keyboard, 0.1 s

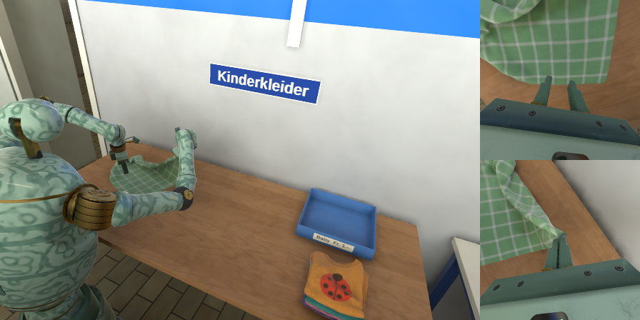R -239 705 1204, -17 78 60, 71 -32 63, 2. L -513 750 1125, 2 99 14, 50 11 -86, 32. Base. Camera 1665, 3 51 86, 100 -6 0

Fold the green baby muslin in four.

R> x1 L> d7 f3 s14 k1 q3
